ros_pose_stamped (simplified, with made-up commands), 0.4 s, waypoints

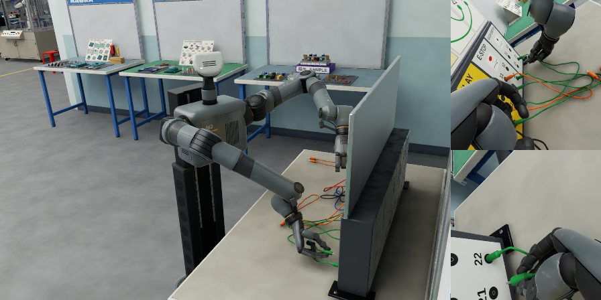R 724 -39 60, 83 48 -28, 16 -70 -70, 0, tips 16 39 123, 25 60 125, 6 45 122, -14 43 57. L 527 272 190, 0 0 -100, -69 73 0, 15, tips 17 -25 107, 26 -67 109, 6 -44 75, -13 -40 66. Base. Camera 1465 -947 921, -75 54 -39, 60 80 -6
right_pose: {position: {x: 0.7244, y: -0.0390, z: 0.0604}, orientation: {x: -0.791, y: 0.119, z: -0.471, w: 0.372}}
right_gripper: {position: 0.0000}
right_thumb: {thumb_x: 0.0157, thumb_y: 0.0393, thumb_z: 0.1226}
right_index: {index_x: 0.0247, index_y: 0.0604, index_z: 0.1251}
right_middle: {middle_x: 0.0056, middle_y: 0.0449, middle_z: 0.1220}
right_ring: {ring_x: -0.0135, ring_y: 0.0426, ring_z: 0.0568}
left_pose: {position: {x: 0.5268, y: 0.2722, z: 0.1899}, orientation: {x: 0.369, y: -0.929, z: 0.000, w: 0.002}}
left_gripper: {position: 0.0146}
left_thumb: {thumb_x: 0.0170, thumb_y: -0.0247, thumb_z: 0.1073}
left_index: {index_x: 0.0258, index_y: -0.0675, index_z: 0.1088}
left_middle: {middle_x: 0.0056, middle_y: -0.0441, middle_z: 0.0749}
left_ring: {ring_x: -0.0131, ring_y: -0.0404, ring_z: 0.0665}
base: {forward: 0.0000, left: 0.0000, turn_left: 0.000}

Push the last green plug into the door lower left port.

right_pose: {position: {x: 0.7513, y: -0.0225, z: 0.0617}, orientation: {x: -0.803, y: 0.102, z: -0.452, w: 0.374}}
right_thumb: {thumb_x: 0.0208, thumb_y: 0.0686, thumb_z: 0.1086}
right_index: {index_x: 0.0236, index_y: 0.0434, index_z: 0.1185}
right_middle: {middle_x: 0.0056, middle_y: 0.0350, middle_z: 0.1158}
right_ring: {ring_x: -0.0133, ring_y: 0.0412, ring_z: 0.0580}
left_pose: {position: {x: 0.5277, y: 0.2712, z: 0.1900}, orientation: {x: 0.367, y: -0.930, z: 0.002, w: 0.001}}
left_gripper: {position: 0.0153}
left_thumb: {thumb_x: 0.0177, thumb_y: -0.0243, thumb_z: 0.1079}
left_index: {index_x: 0.0259, index_y: -0.0666, index_z: 0.1088}
left_middle: {middle_x: 0.0056, middle_y: -0.0442, middle_z: 0.0740}
left_ring: {ring_x: -0.0133, ring_y: -0.0404, ring_z: 0.0662}
base: {forward: 0.0000, left: 0.0000, turn_left: -0.001}
